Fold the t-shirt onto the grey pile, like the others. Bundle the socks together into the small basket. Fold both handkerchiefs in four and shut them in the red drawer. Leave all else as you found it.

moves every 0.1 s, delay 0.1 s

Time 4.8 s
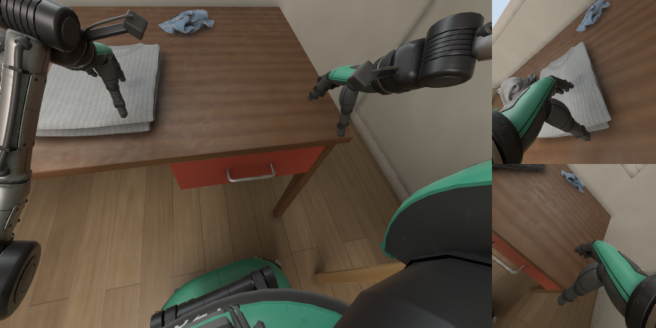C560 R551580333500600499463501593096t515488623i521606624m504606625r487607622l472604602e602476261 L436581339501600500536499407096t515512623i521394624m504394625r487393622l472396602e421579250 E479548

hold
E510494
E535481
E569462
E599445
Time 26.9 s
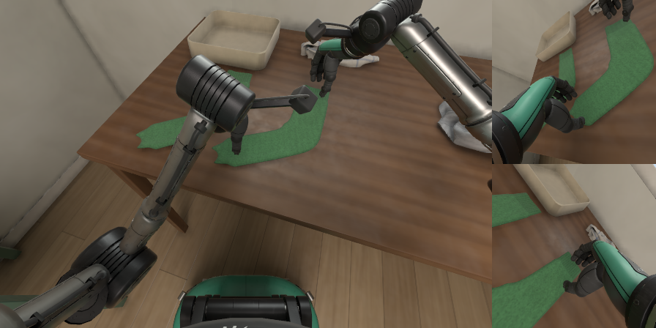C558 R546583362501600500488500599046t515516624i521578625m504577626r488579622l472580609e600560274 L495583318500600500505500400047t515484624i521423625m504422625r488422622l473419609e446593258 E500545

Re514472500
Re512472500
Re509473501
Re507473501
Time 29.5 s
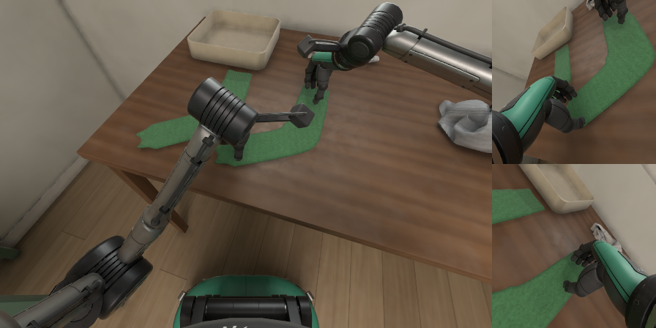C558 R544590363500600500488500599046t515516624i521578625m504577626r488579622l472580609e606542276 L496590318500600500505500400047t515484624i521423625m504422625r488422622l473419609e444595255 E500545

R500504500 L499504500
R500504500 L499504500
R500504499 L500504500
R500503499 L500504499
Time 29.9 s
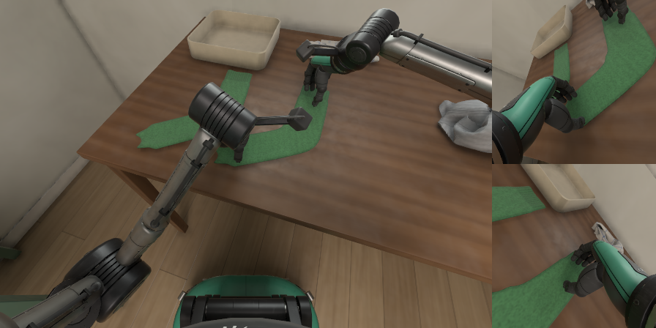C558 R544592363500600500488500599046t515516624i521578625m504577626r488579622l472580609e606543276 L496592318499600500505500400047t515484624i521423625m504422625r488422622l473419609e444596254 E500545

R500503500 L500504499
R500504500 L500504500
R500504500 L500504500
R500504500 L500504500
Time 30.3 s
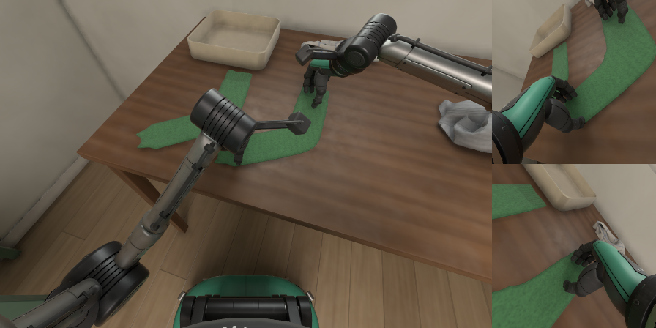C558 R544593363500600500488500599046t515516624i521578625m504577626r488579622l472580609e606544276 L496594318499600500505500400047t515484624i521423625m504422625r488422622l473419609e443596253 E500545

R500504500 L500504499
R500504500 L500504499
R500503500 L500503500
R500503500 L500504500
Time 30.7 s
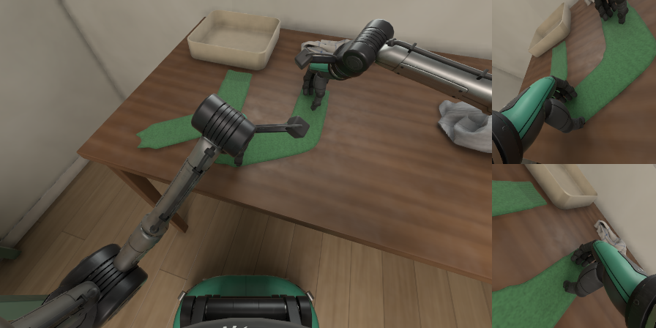C558 R544595363500600500488500599046t515516624i521578625m504577626r488579622l472580609e606544276 L496595318500600500505500400047t515484624i521423625m504422625r488422622l473419609e442597252 E500545

R500499500 L500500500
Rm500500499
L500500500
hold
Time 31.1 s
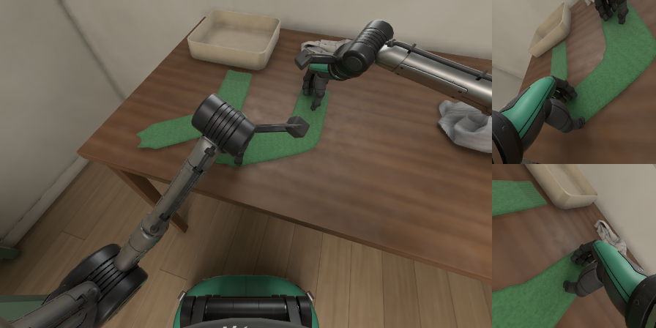C558 R544595363500600500488500599046t515516624i521578625m504577625r488579622l472580609e606545276 L496595318500600500505500400047t515484624i521423625m504422625r488422622l473419609e443597252 E500545

Li500499500
hold
R500500500 Li500499500
R500501500 L500501500i500499501
R499503500 L500502500
R499504499 L500503499
R500504500
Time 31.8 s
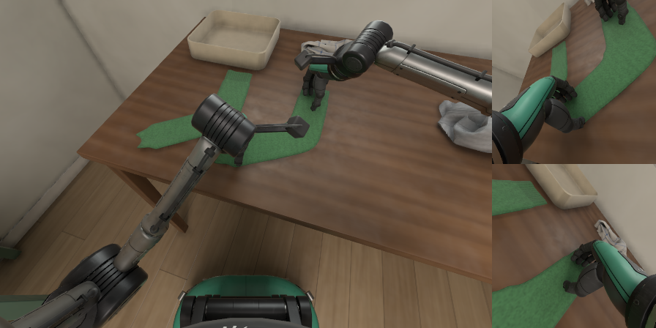C558 R544596363500600500488500599047t515516624i521578625m504577625r488579622l472580609e605545276 L496595319500600500505500400047t515484624i521423626m504422625r488422622l473419609e443597252 E500545

R500504500 L500503500m500500501
R500505500m500501501
hold
Rt501500501
hold
Ri500500501
Li501500500
R500505500 Lt499500501
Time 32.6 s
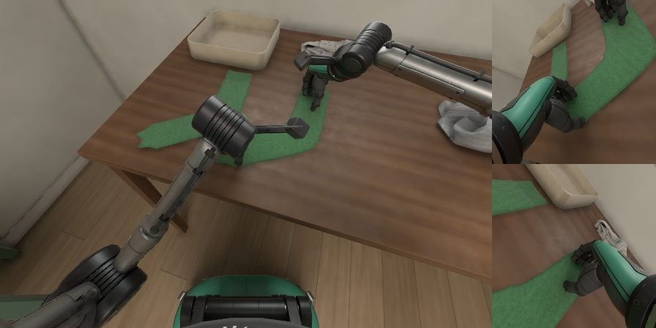C558 R544596364500600501488499599046t515516625i521578626m504577625r488579622l472580609e605545276 L496595319500600501505501400047t515484624i521422626m504422626r488422622l473419609e442597252 E500545

hold
Rt501499500i500500499 Li500500499m500500499
hold
Rt501505500i500494500m500495500r500495500l500494500 Lt500494500i500505500m500505500r500505500l500506500
Rt500505500i500496500
R500504499i500495500m500495500r500495500l500494500 Lt500494499r500505500l500506500
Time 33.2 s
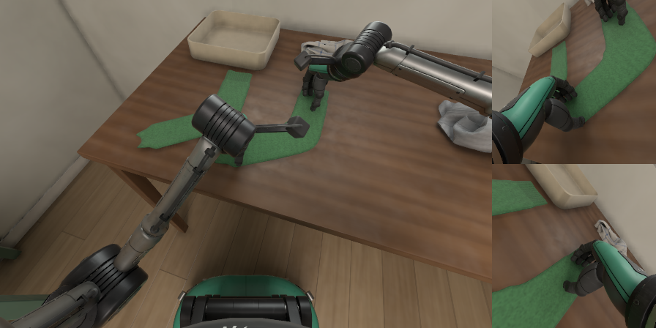C558 R544596364500600501488499599045t515516625i521576625m504577625r488578622l472579609e605545276 L496595318500600500505500400045t515483625i521423625m504423625r488423622l472421609e443597252 E500545

Rt500506500i500495500m500495500r500495500l500494500 Lt500493499i500505500m500505500r500505500l500506500
Rm500495500r500495500l500495500 Li500506500m500505500r500505500l500506500
Rt501506500i500495500m500495500r500495500l500495500 Lt500496500m500505500r500505500l500505500
Rt501506500i500494500m500495500r500495500l500495500 Lt500497500i500506500m500505500r500505500l500505500
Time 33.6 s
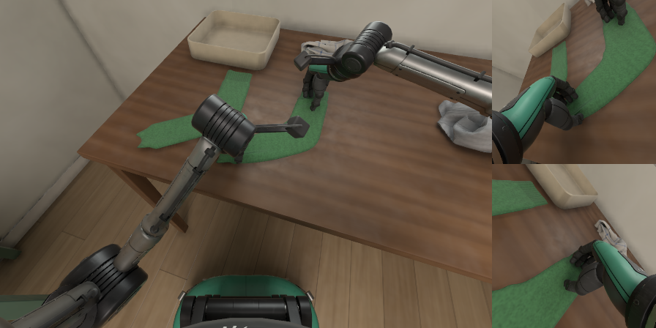C558 R544596363500600500488500599036t514519625i521570626m504570625r488571622l472571609e605545276 L496595319500600501505501400032t515476624i521428626m504430625r488430622l472429609e443597252 E500545

Rt501507500m500495500r500495500l500495500 Lt500496500i500506500m500505500r500505500l500505500
Rt500507500i500495500m500495500r500495500l500495500 Lt500496500i500506500m500505500r500505500l500505500
Rt500508499i500494500m500495500r500495500l500495500 L500504500t500496500i500506500m500505500r500505500l500505500
Rt500508499i500494500m500495500r500495500l500495500 Lt500496500i500507500m500505500r500505500l500505500
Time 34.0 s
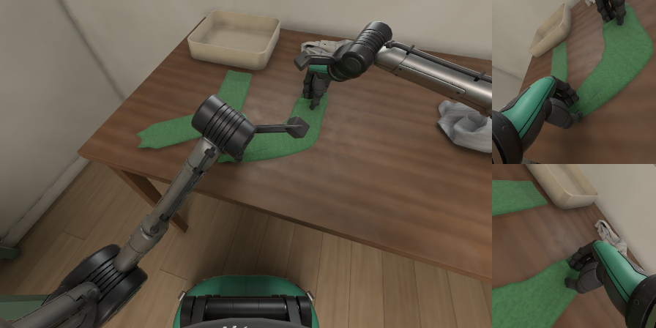C558 R544596363500600500488500599025t515524625i521564626m504564625r488564622l472565609e605545276 L496595319500600501505501400022t515472624i521434626m504435625r488436622l472435609e442597252 E500545

Rt500508500i500494500m500495500r500495500l500495500 Lt500496500i500507500m500505500r500505500l500505500
Rt500506500i500494500m500495500r500494500l501495500 Lt500495500i499507499m500505500r500505500l500505500
Rt500506500i500494500m500495500r500494500l501495500 Lt500495500i499504499m500505500r500505500l500505500
Rt500507500i500493500m500495500r500494500l500495500 L500503500t500495500i500501499m500505500r500505500l500505500
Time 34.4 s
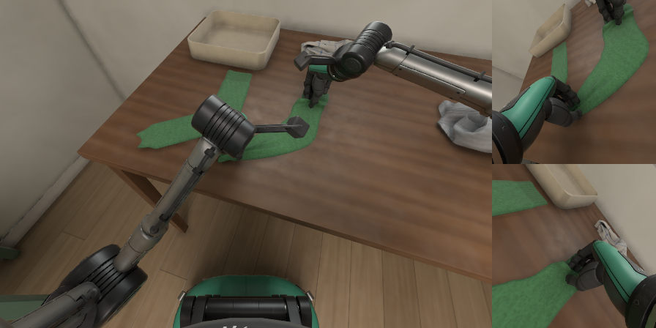C558 R544596363500600501488499599012t515530625i521557626m504558625r488558622l472558609e605545276 L496595319500600501505501400011t515468624i521441626m504441625r488442622l472442609e442597252 E500545

R501504501t500508499i500493499m500495500r500494500l500495500 Lt500495500m500505500r500506500l500505500
Rt500506499i500493498m500494499r500494500l500495500 L500503500t500494500m500505500r500506500l501505500
Rt500503499m500494500r500494500l500495500 L500504500t500494500m500505500r500506500l501505500
Rm500494500 Lt500493499i500499500m500506499
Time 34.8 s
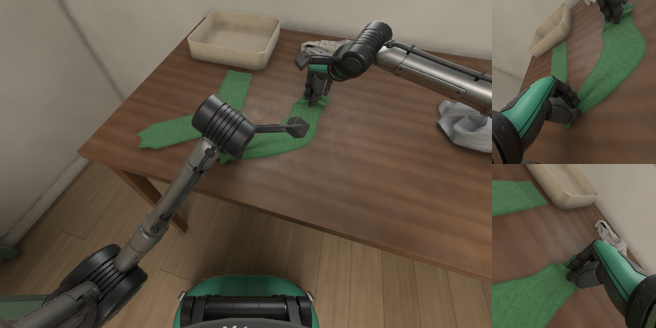C558 R544596363500600501488499599003t515533626i521551626m504553626r487551622l472552609e605545276 L496595319500600500505501400005t515464625i521441625m504447626r488449622l472448609e443597252 E500545

Rt501521493i499490496m500496497 Lt501488496i499504499m500503498r500500499l500499500
Rt504537484i498482492m501493494 L499503500t503472488i499513496m500508496l500498500
Rt506548474i497476487m501489492 Lt505460478i499520492m501511494
Ri497475487m501488493 Lt506458475i499521490m501514493
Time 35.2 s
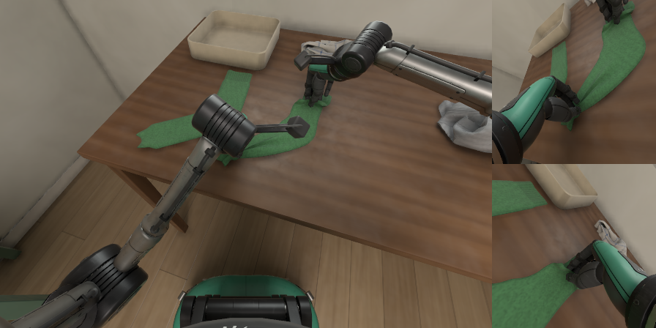C558 R544596363500600501488499599002t515534625i521551626m504551626r487547622l472549609e605545276 L496595318500600500505500400000t515460625i521443625m504447626r488451621l473449609e443597252 E500545

L500504501i498521490
hold
L500503500
R501505500 Lt506459475r500501500l500501500
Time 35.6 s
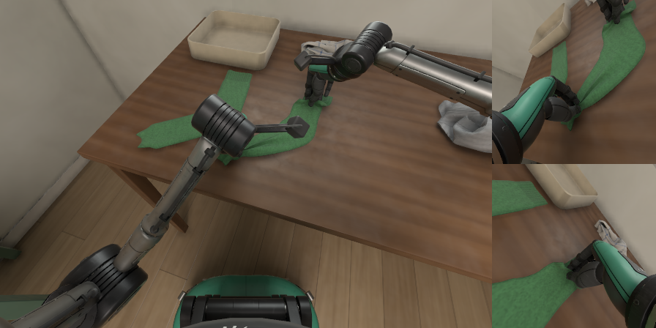C558 R544596363500600501488499599001t515536625i521551626m503552625r487547622l472549609e606545276 L496595319500600500505501400000t516459624i520444625m505447626r487451621l473449609e443597252 E500545

hold
hold
hold
L500504501
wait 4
L501503501
hold
hold
L500503500
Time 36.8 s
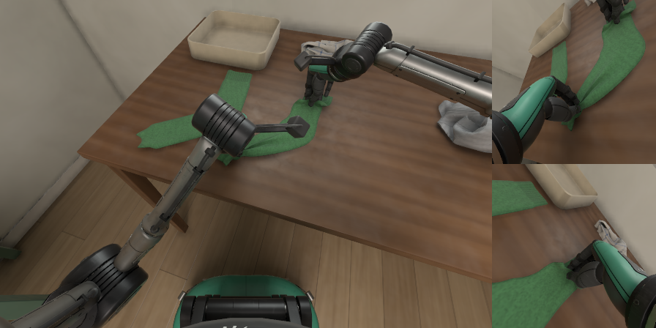C558 R544596363500600501488499599001t515536625i521551626m502551625r487547622l472549609e606545276 L496595319500600500505500400000t516459624i520444625m505447626r487452621l472450609e443597252 E500545

L500504500
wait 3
R501500500 L500500500
R501495500 L500495500
R501488501 L500488501
R500482500 L500482501
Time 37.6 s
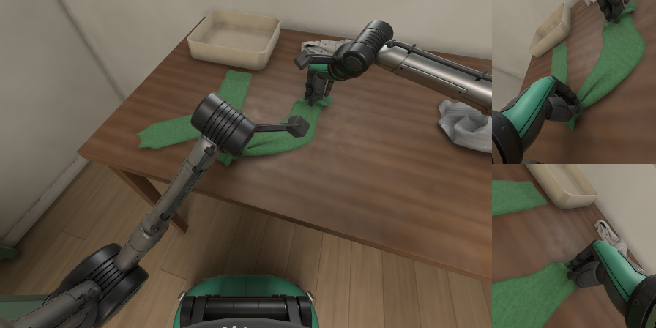C558 R544595363500600500488500599001t515536625i521551626m502551625r487547622l472549609e606545276 L496594318499600500505500400000t516458624i520443625m505447627r487452621l472450609e443596252 E500545

R500479499 L500480500
R500479499 L500480500
R500480500 L501480500e511495509
R500481500 L501481500e530500495
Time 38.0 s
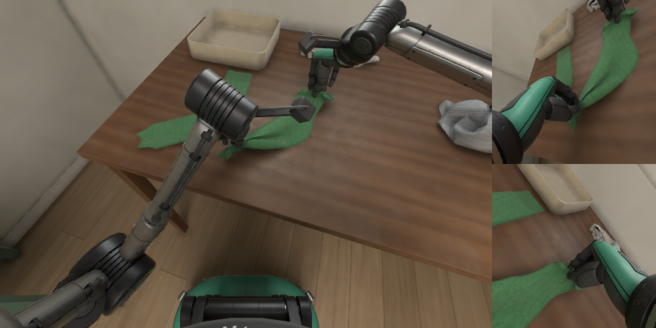C558 R544587363500600501488499599001t515536625i521551626m502551625r487547622l472549609e606542276 L496586319500600500505500400000t516458624i520443625m505447626r487452621l472450609e446594257 E500545

R500484500 L500484500e538502486
R501488500 L500490499e530501488
R500494500 L500495500e515500494
hold
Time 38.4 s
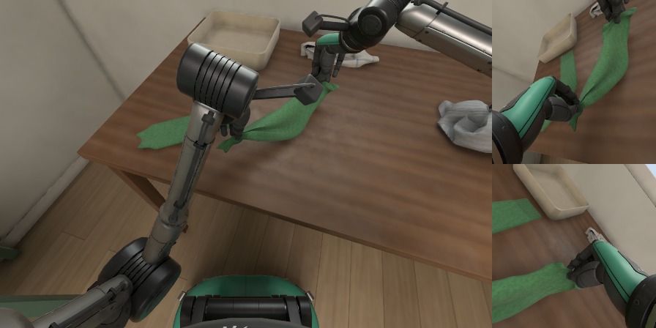C558 R544580363500600501488499599001t515536625i521551626m502551625r487547622l472549609e606540277 L496579319500600500505500400000t516458624i520443625m505447626r487452621l472450609e458594254 E500545

hold
hold
hold
hold
R495494501500499500500 L494494500503501500500e489501504
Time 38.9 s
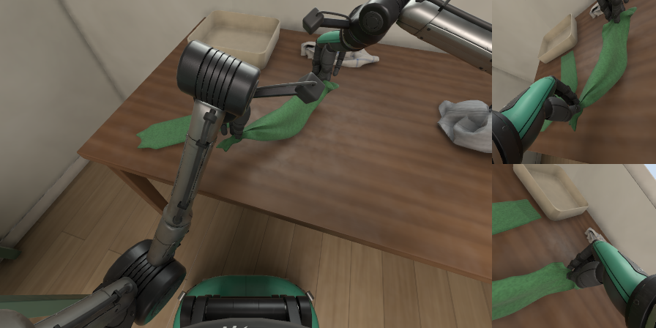C558 R544580363500600500488500599001t515536625i521551626m502551625r487547622l472549609e606540277 L496579319500600500505500400000t516458624i520443625m505447626r487452621l472450609e460594253 E500545

R488487504500498500500 L488488501507501500500e477501509
R480481506500496500500 L481483501511502500500e465500510
R475480508499496500500 L476481502514502500500e462501505
R472485509499496500500 L473486503513502500500e466503496
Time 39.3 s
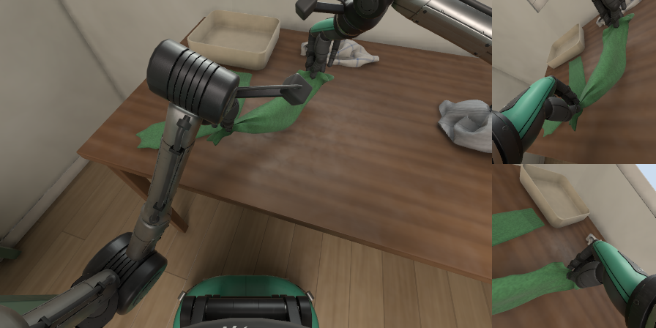C558 R538574365500600500484500599001t515536625i521551626m502551625r487547622l472549609e603538280 L490574320499599513503513401000t516457624i520443625m505447626r487452621l472450609e451594256 E500545

R471493509500495500500 L473494504509501500500e467503492
R470499510501495500500 L473499505505500500500e467500494
R468501511501495500500 L472501506e473499494
R466504511500495500500 L472504506500499500500e480501491
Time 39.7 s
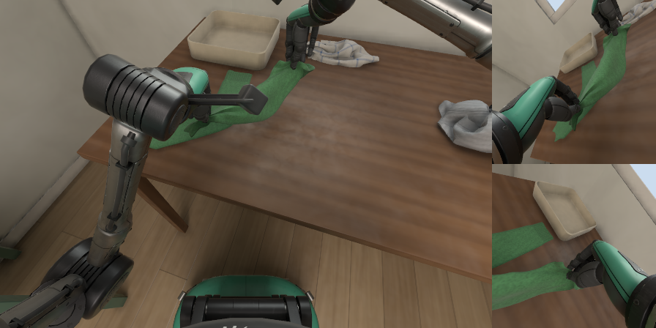C558 R525571369500600500477500597001t515536625i521551626m502551625r487547622l472549609e594537287 L478571322499597525502525403000t516457624i520443625m505447626r487452621l472450609e436595254 E500545

R466505511500495500500 L472505506
R467506511500495500500 L472506506500498500500
R469506511501495500500 L473506506500498500500
R470508510501496500500 L474508506498498500500
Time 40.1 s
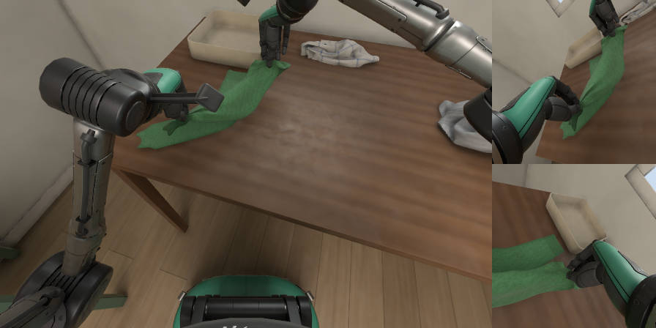C558 R511573374500600499470501595001t515536625i521552626m502551625r487547622l472549609e581537292 L466573325499597524504524403000t516457624i520443625m505447626r487452621l472450609e429595250 E500545

R471510510500496500500 L475510507496498500500
R473514509500497500500e474501506 L476514507494497500500
R474519509501497500500e475503504 L477518507493497500500
R475522509501497501500e474506503 L477522507493497500500
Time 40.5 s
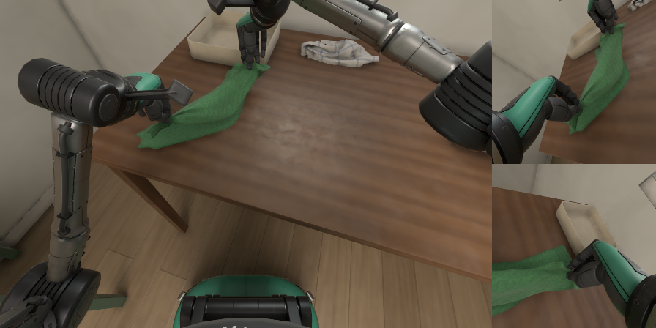C558 R499579378501600499465501594001t515536625i521552626m502551625r487547622l472549609e569538296 L455579327499598517507517402000t516457624i520443625m505447626r487452621l472450609e425596246 E500545

R476524507 L479523506493497499500
R481521505501498500500 L483520504495498499500
R487515504501498500500 L488515503496498500500
R493508502 L494508502
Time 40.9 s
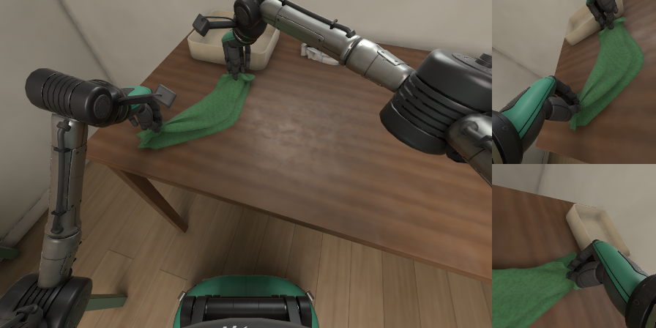C558 R489588381500600500461500592001t515536625i521552626m502551625r487547622l472549609e558541297 L447588329500600508511508401000t516457624i520443625m505447626r487452621l472450609e423596243 E500545

hold
hold
R501499500 L500500499
hold
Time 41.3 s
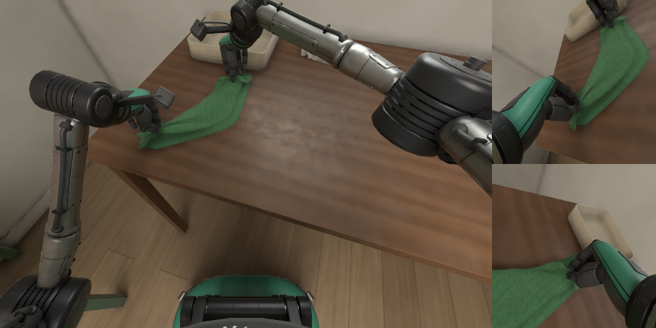C558 R488590382500600500461500592001t515536625i521552626m502551625r487547622l472549609e556541297 L446590330499600507512507401000t516457624i520443625m505447626r487452621l472450609e422596242 E500545

hold
L500499500
R500501500 L501501500499500500500
R501505499 L502504500497500499500
R502507498 L503506501496500499500
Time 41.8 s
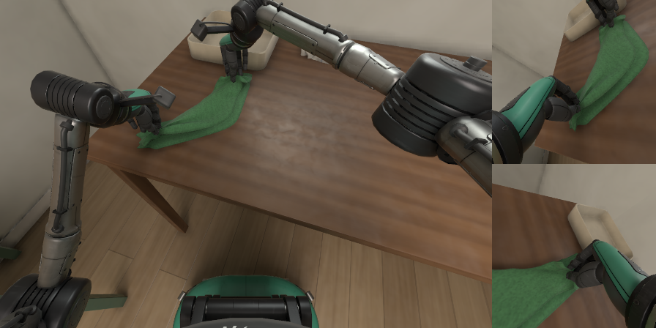C558 R488590382500600500461500592001t515536625i521552626m502551625r487547622l472549609e556542297 L446590330499600506512506401000t516457624i520443625m505447626r487452621l472450609e422596242 E500545

R503507499 L503506501495500500500
R502506499 L502504501496500500500
L501502500
hold
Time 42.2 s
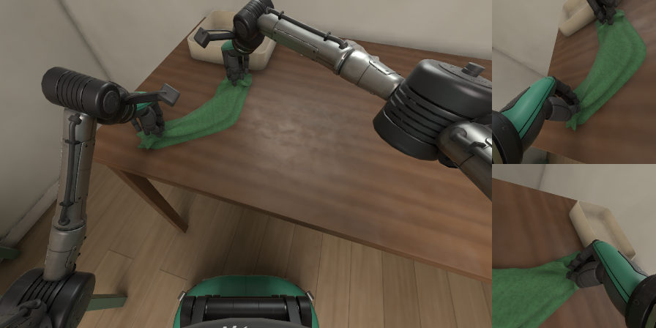C558 R489593381500600500461500592001t515536625i521552626m502551625r487547622l472549609e557543296 L447593330500600500512500401000t516457624i520443625m505447626r487452621l472450609e423596244 E500545

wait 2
Rt505540479i498478489m502491495r500503500l499503501 Lt504465480i499518492m499511494r500497501l499497501
Rt502517492i500497498m501506499r499515502l497513502 Lt501489494i500502498m499495498r500490501l498489502
Rt500489499i500520500m500520500r499531502l499525501 Lt500518501i502483501m499478500r499473501l498475501
Rt499476500i500526499m501523500r500528499l501527500 Lt501530501i503478501m501473500r500471500l501473499
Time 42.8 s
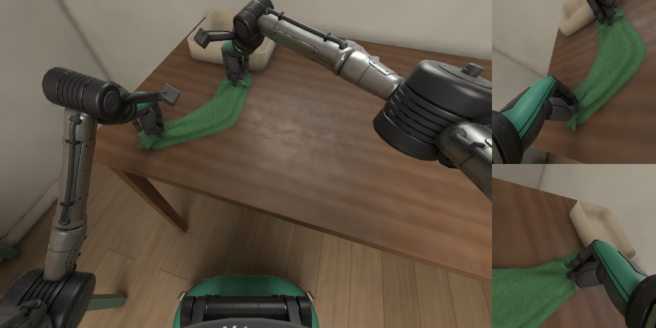C558 R489593381500600500461500592002t515537625i521553626m502554625r487551623l471553610e557543296 L447593330500600500512500401000t514457624i518442625m503446626r487448622l471446610e423596244 E500545

Rt499471501i499526499m502519500r501519498l502519499 Lt500535501i502478500m501478500
Rt500483500i500514499m501512500r501508498l501510499 Lt500518500i500490499m500490499l502490498
Rt500495500i500504500l501505499
Rt500501500l501503499 Lt500499500
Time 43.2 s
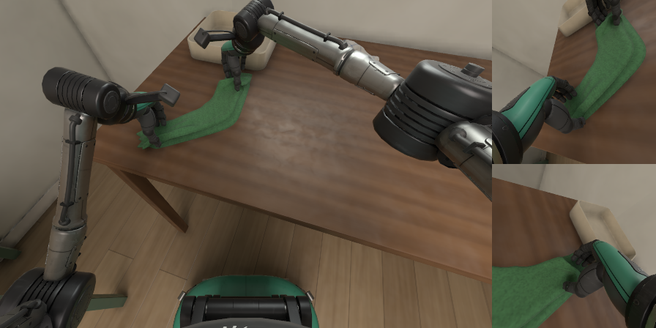C558 R489593381500600500461500592052t515513624i521581625m504578625r487580622l471580610e557543296 L447593330500600500512500401053t515487624i521419625m504419625r487420622l472419609e423596244 E500545

Ll500499500
hold
hold
hold
Lm500501500
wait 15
R500491500 L500492500503500500500
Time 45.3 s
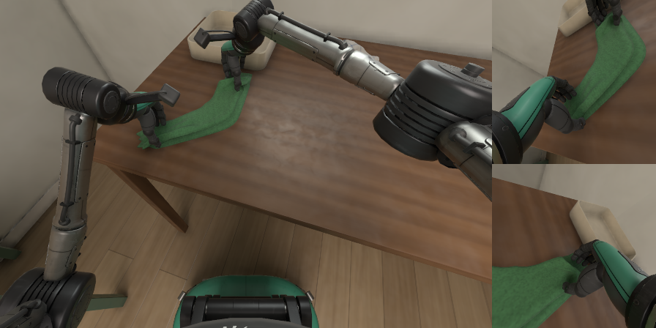C558 R489593381500600500461500592052t515513624i521580626m504580625r488581622l472583609e557543296 L447593330500600500512500401052t515486624i521419625m504420625r487419622l472417609e423596244 E500545

R500482499 L500483499505500500500
R500474498 L500474499508500501500
R501470496 L501471500509500501500
R502472495501501500500 L501475501508501501500
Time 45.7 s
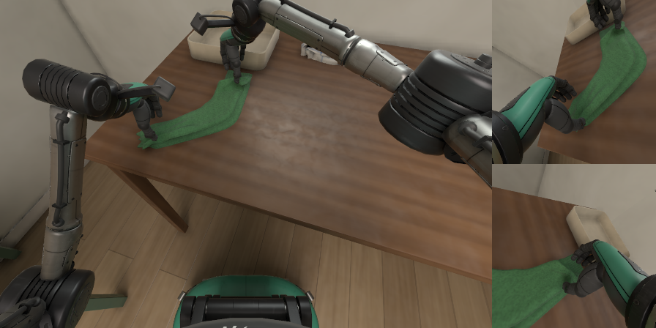C558 R489585381500600500461500592052t515513624i521580626m504580625r488581622l472583609e558541297 L447584330499600509512509401052t515486624i521419625m504420625r487419622l472417609e423595245 E500545

R503476494502503500500 L501481501506502501500
R506479492502504501500e516491500 L502484502505502500500
R509481489503505501500e520491499 L503485503504502500500
R513482487503505501500 L505486504504502500500
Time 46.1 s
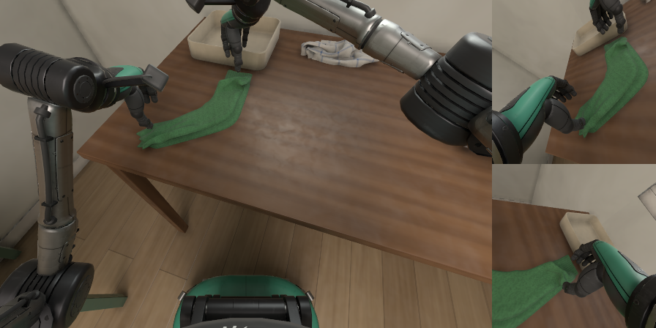C558 R491575378499600503466497594052t515513624i521580626m504580625r488581622l472583609e563537297 L448576331499598518509518402052t515486624i521419625m504420625r487419622l472417609e422594248 E500545

R515482484503505501500 L506486504504502500500
R519484482502505501500 L506488504504502500500
R521485480502504500500 L506489505504502500500
R524486477502504500500 L507490506504501500500
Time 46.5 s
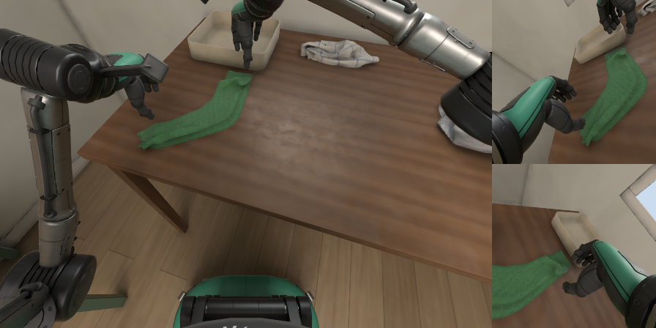C558 R498568371498600508473492596052t515513624i521580626m504580625r488581622l472583609e574535295 L450571334499597524506524403052t515486624i521419625m504420625r487419622l472417609e423593251 E500545

R527487475503505501500 L509491506504502501500
R530490473503505501500 L510493507504502501500
R532492471502505500500e536497482 L510494508504502500500
R535494469502505500500 L511495508504502500500
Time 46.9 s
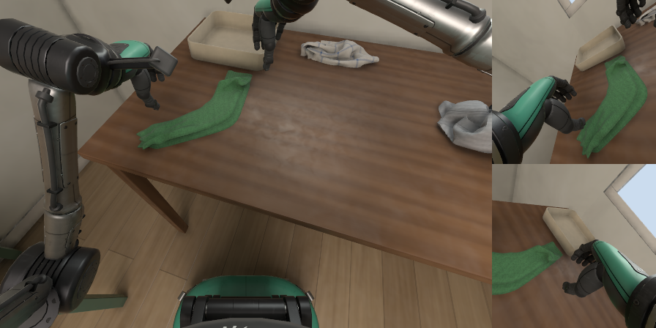C558 R510563360497599514480486597052t515513624i521580626m504580625r488581622l472583609e588535290 L454567337499596529504529404052t515486624i521419625m504420625r487419622l472417609e424592254 E500545

R535495468502504500500 L510496508503502500500
R530497472501503500500 L509497507503501500500
R523499480500503500500 L507499505503501500500
R512500489 L503500503
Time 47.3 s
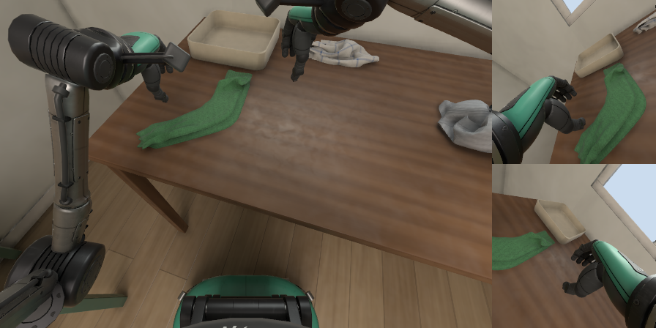C558 R524561348498598517486483597052t515513624i521580626m504580625r488581622l472583609e603535280 L458566340499594534501534406052t515486624i521419625m504420625r487419622l472417609e425592256 E500545

R504500496500500500500 L501500501
R500500500
hold
hold
hold
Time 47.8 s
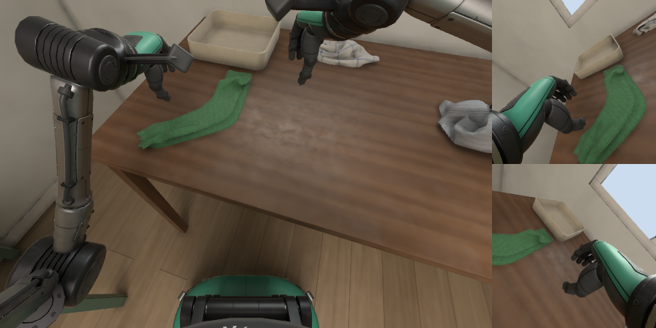C558 R526561346498598517486482598052t515513624i521580626m504580625r488581622l472583609e606535277 L459566341500594535501535406052t515486624i521419625m504420625r487419622l472417609e426592256 E500545

R500497500 L500498499
R500492500e497500499 L500492499e501493499
R500485499e495499497 L500484499e502485497
R500478498e494494495 L500478499501500500500e502478494
R500475498e493491495 L500475498e503475495
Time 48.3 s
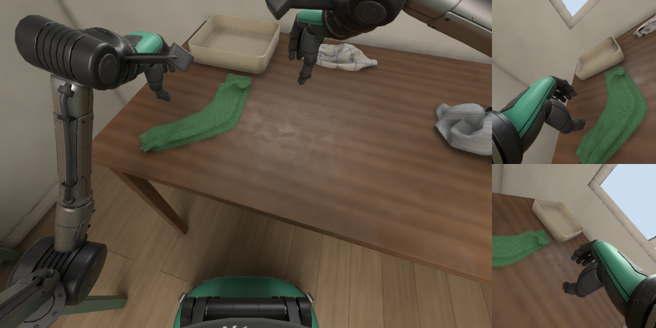C558 R526560348498598517486482597052t515513624i521580626m504580625r488581622l472583609e605538278 L459565342500594535501535406052t515486624i521419625m504420625r487419622l472417609e426592257 E500545

R500473499e493488496 L499473499e503474497
R500475500e494487496 L499475500e503475497
R500478501e495486495 L500479501e502476496
R500480500501500500500e495485495 L500480500e501477495
